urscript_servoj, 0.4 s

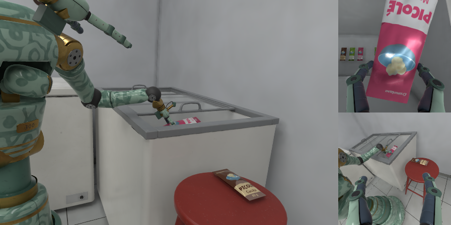R joints 57 37 -12 115 110 -88 83, 352 -82 1169, 4 91 -41, 97 -14 -20, 83, tips 0 -50 96, 0 49 97. L joints -17 44 34 102 33 -70 118, 302 512 848, 42 37 -83, 66 -75 0, 65, tips 0 40 97, 0 -37 97. Torso joints 379. Camera 569 -399 1142, -29 93 -24, 95 31 6
servoj([1.0032, 0.6541, -0.2086, 2.0068, 1.9255, -1.5347, 1.4524]) # right
rq_move(0) # right
set_thumb([0.000, -0.050, 0.096]) # right
set_index([0.000, 0.049, 0.097]) # right
servoj([-0.2999, 0.7619, 0.5855, 1.7800, 0.5827, -1.2282, 2.0533]) # left
rq_move(54) # left
set_thumb([0.000, 0.040, 0.097]) # left
set_index([0.000, -0.037, 0.097]) # left
set_torso([0.379])

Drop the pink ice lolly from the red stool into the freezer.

servoj([-0.3003, 0.7623, 0.5864, 1.7810, 0.5832, -1.2287, 2.0533]) # left
rq_move(47) # left
set_thumb([0.000, 0.042, 0.097]) # left
set_index([0.000, -0.039, 0.097]) # left
